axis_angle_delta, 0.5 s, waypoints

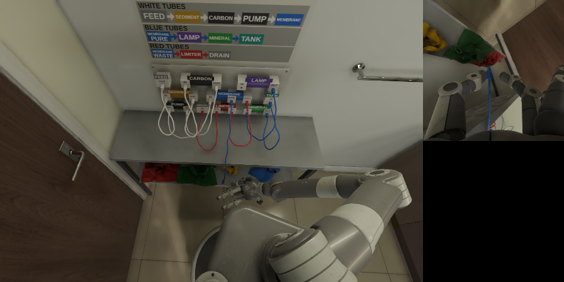R 366 207 668, -3 75 -66, -91 25 34, 26, tips 0 -26 176, 30 124 157, 0 24 178, -30 123 159. Base. Head 22 60. Camera 2 182 1769, 47 19 -86, 37 -93 0

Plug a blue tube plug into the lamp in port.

position: 2.2 3.2 -1.1; rotation: 0.31 -0.45 0.84 18.5; gripper: 2.6; thumb: 0.0 0.0 0.0; index: 0.0 -0.1 0.0; middle: 0.0 0.0 0.0; ring: 0.0 0.2 -0.2
base: 0.0 0.0 0.0
